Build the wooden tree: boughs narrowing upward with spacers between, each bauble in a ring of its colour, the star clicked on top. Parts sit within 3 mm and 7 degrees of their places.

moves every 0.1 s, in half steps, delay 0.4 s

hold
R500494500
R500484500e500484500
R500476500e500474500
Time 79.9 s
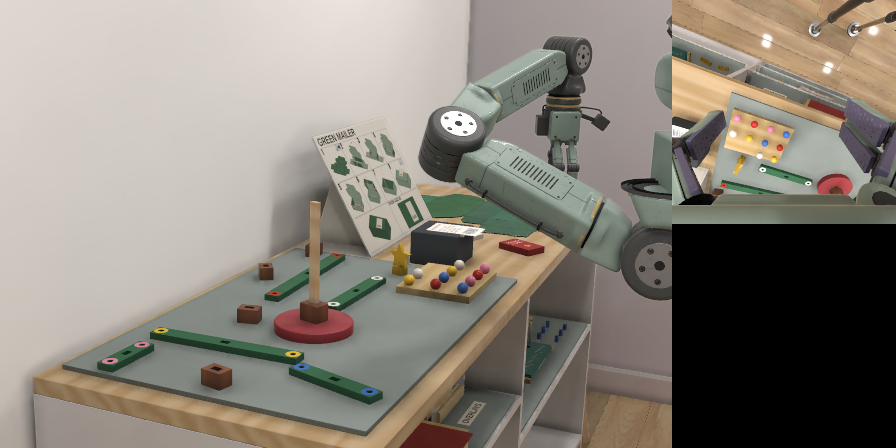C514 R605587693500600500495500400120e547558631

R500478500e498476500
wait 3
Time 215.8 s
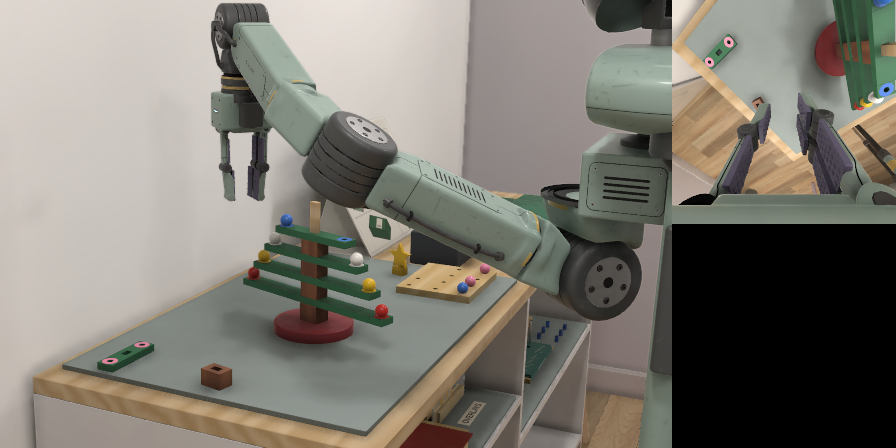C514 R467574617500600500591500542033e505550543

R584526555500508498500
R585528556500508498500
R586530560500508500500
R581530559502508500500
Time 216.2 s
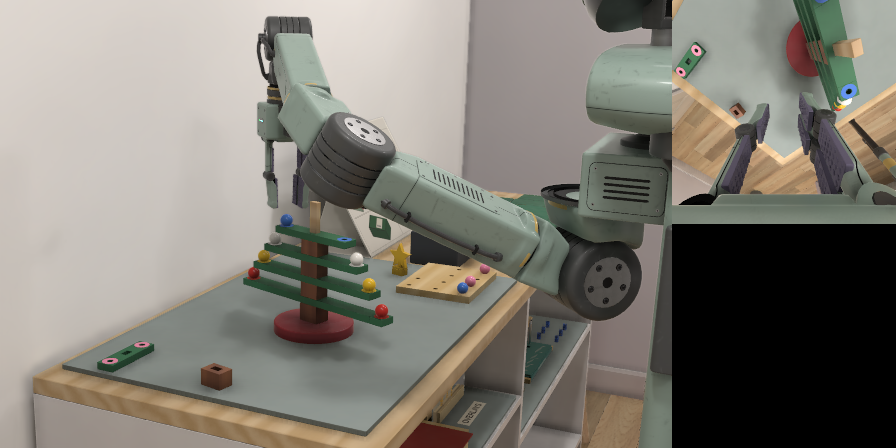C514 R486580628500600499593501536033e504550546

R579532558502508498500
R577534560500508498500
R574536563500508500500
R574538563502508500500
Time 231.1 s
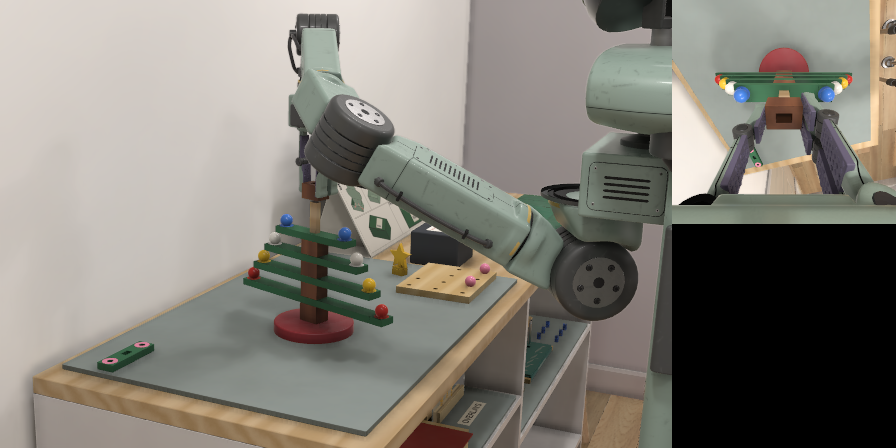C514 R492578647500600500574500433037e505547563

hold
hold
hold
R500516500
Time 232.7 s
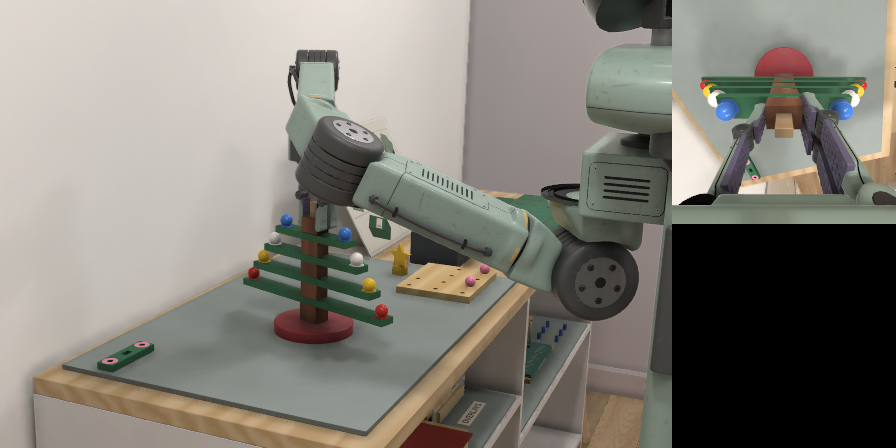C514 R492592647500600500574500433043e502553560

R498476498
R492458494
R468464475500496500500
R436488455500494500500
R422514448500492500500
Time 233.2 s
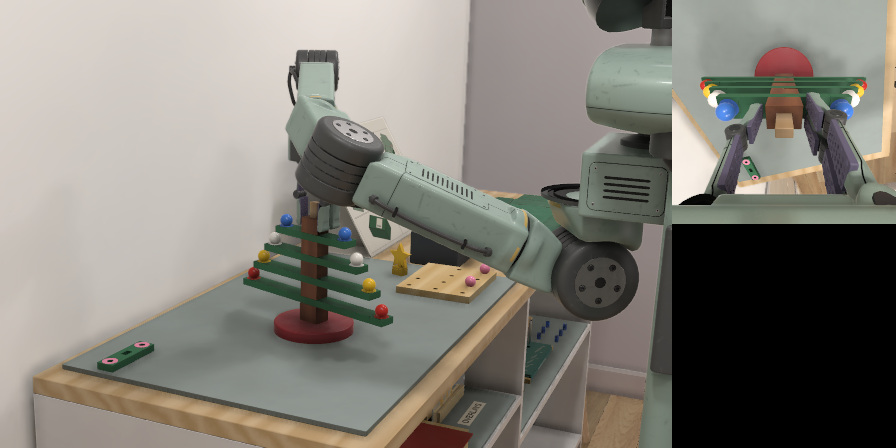C514 R492592647500600500574500433048e502552560

R420532448500492500497
R420542455500492500500
R421544459500494502500
R421546461498494502500
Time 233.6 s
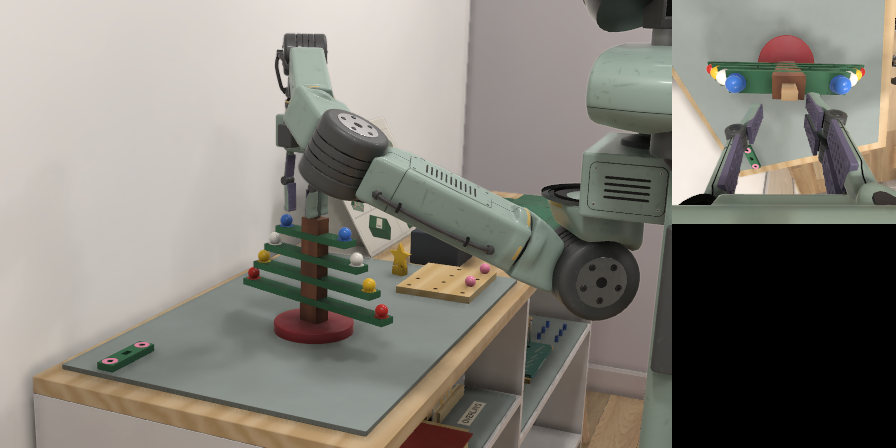C514 R483586641500600500576500435048e502552556

R419548461498492500500
R420550465500492500500
R421550467500492502500
R421552467500492502500
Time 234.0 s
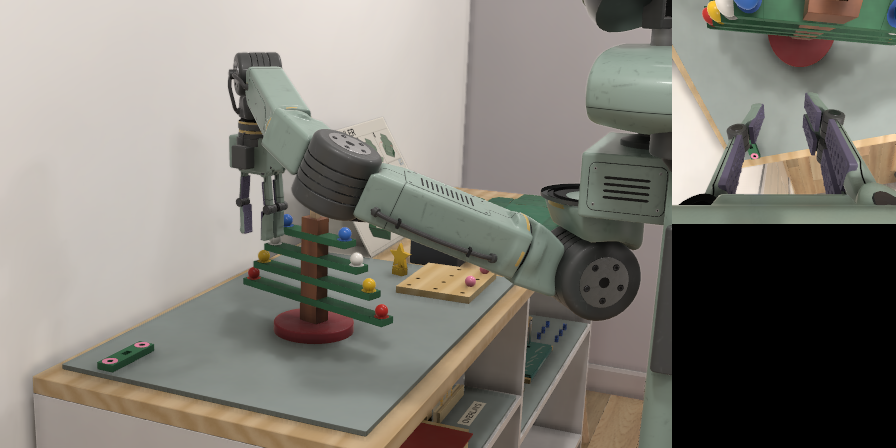C514 R465595631500600500580500440045e500558551

R421552467500492502500
R419552469500490502500
R421552471500490502500
R423556470500492502500
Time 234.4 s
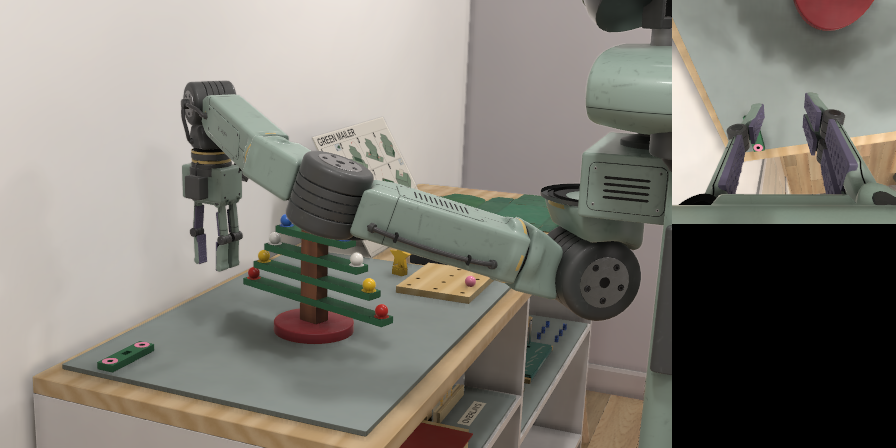C514 R447606623501600500583499444045e498565551

R431554475500492502500
R451548483500490502500
R471538490498492502500
R487522497
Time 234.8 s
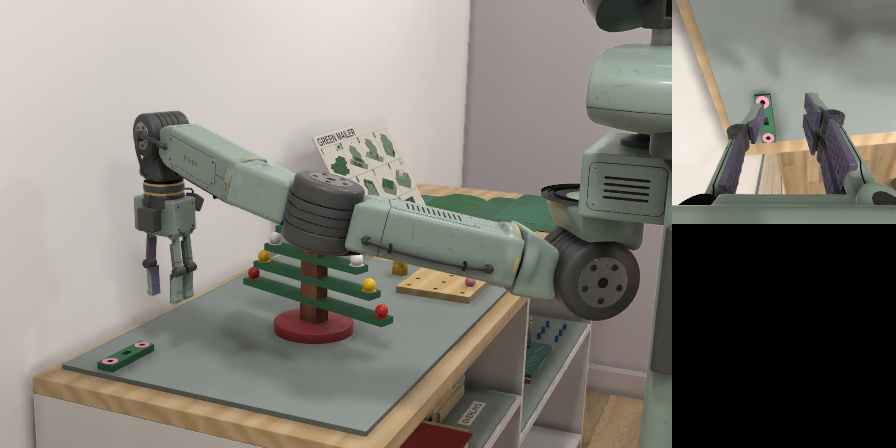C514 R430618615501600500587499450045e496572557

hold
hold
hold
hold
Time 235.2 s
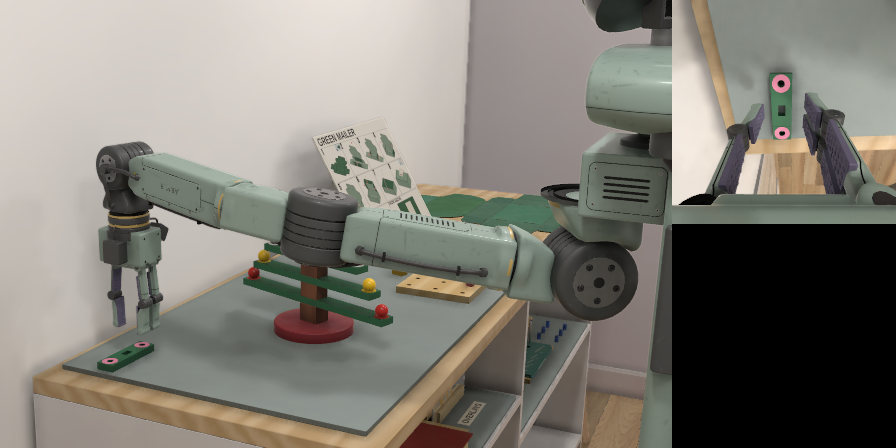C514 R420628612501600500590499456045e495576563

hold
R500518500
R500538500500498500500
R500544500
R500538500500500500475
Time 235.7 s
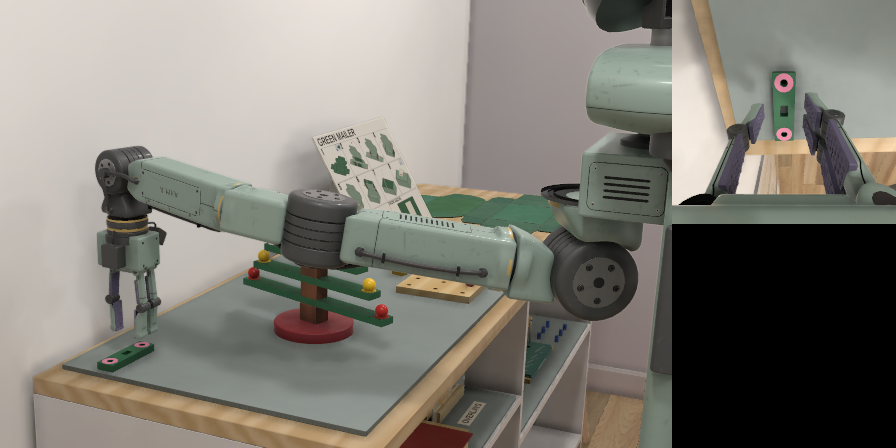C514 R420628612500600500590500456045e495576563

R500524500
R500512500
hold
hold
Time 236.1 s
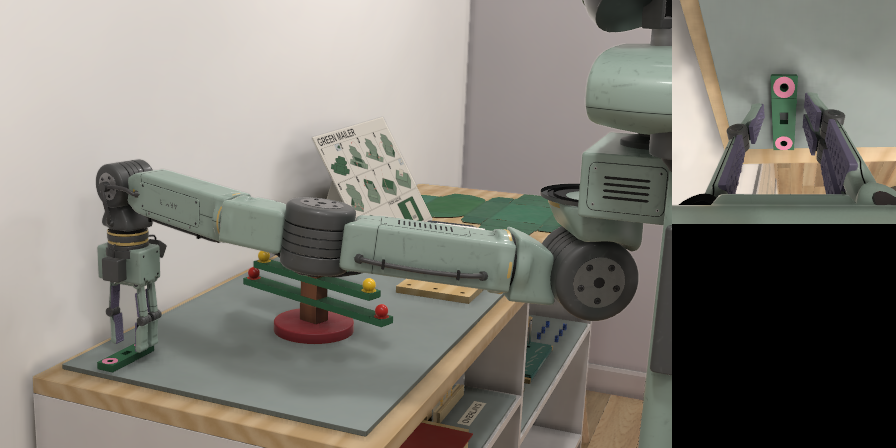C514 R420635612500600500590500456045e495580562

hold
hold
hold
R502478502500492500500
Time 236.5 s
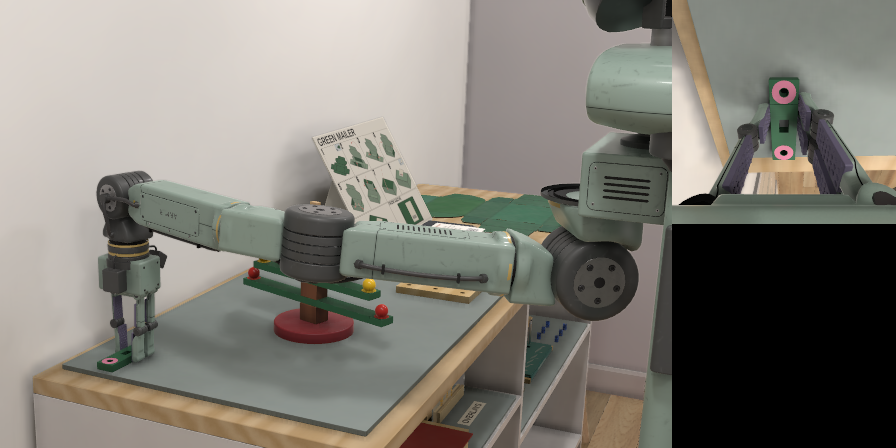C514 R420638612500600500590500456030e495581561

R510454506500482500500
R526436515500474500500
R540430522500468500500
R552430529500468500500
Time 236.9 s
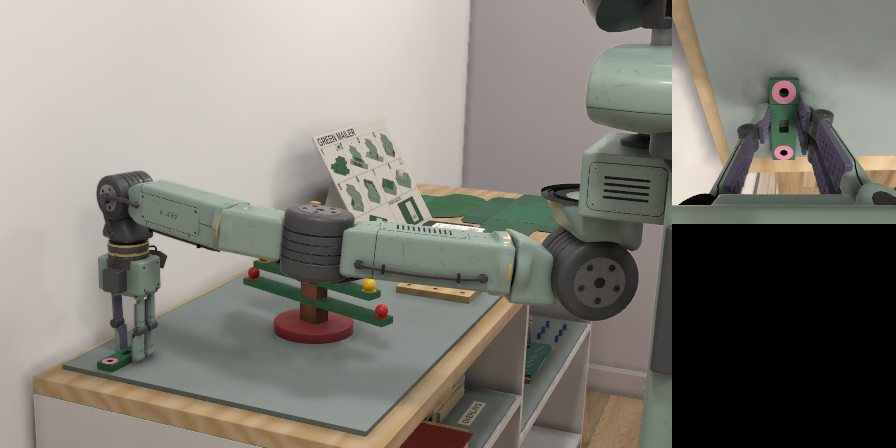C514 R420637612500600500590500457029e495580561

R561428533500468498500
R566430536500468498500
R566432536500470498500
R566434536500470498500
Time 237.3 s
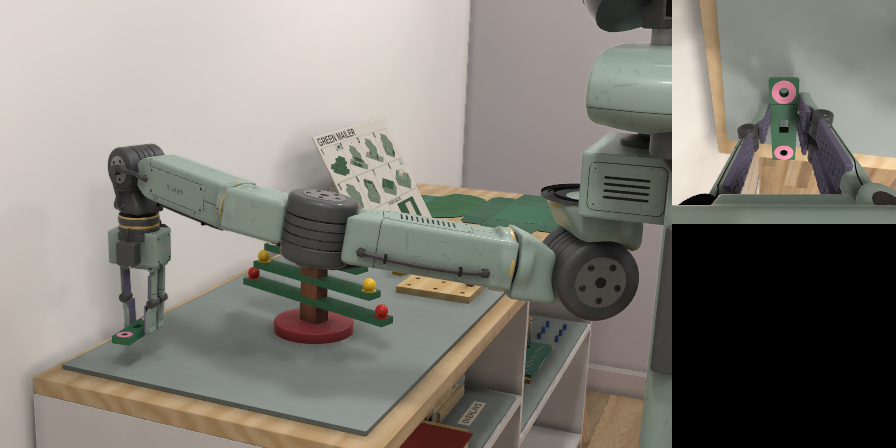C514 R427623616499600500597501477029e496572557

R568432538500470498500
R569432540500470500500
R569434540500470500500
R568438538500468498500
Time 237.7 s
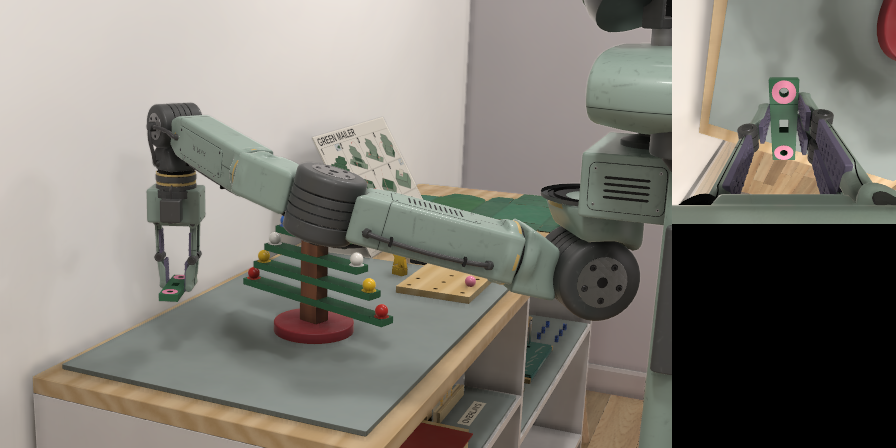C514 R441608623499600500600501500029e498563555

R571438539500468498500
R573440541500468498500
R575442542500468500500
R577450542500468500500
